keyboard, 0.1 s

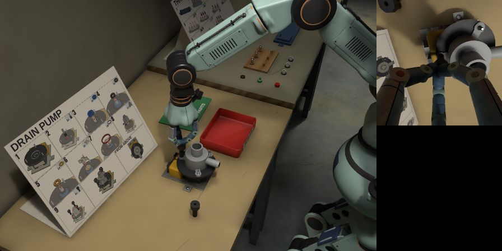R -17 852 919, 0 100 1, 43 1 -90, 0, tips 0 -9 145, 6 3 143, -6 3 143. Base. Camera 976, 0 65 76, 100 -1 0

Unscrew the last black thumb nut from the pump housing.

> q13
